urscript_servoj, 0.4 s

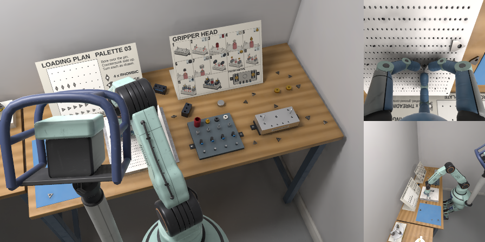R joints -10 33 104 -2 36 -46, 473 86 31, 0 0 -100, 53 85 0, 19, tips 0 -18 133, 15 8 132, -15 8 132. Torso joints 283. Base. Camera -429 115 1409, 53 -17 -83, -31 -95 -1
servoj([-0.1747, 0.5713, 1.8141, -0.0407, 0.6279, -0.8057])
rq_move(222)
set_thumb([0.000, -0.018, 0.133])
set_index([0.015, 0.008, 0.132])
set_middle([-0.015, 0.008, 0.132])
set_torso([0.283])
set_base([0.000, 0.000, 0.0000])

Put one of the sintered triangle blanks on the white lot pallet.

servoj([-0.1748, 0.5655, 1.8136, -0.0403, 0.6341, -0.8061])
set_thumb([0.000, -0.018, 0.132])
set_middle([-0.015, 0.009, 0.133])
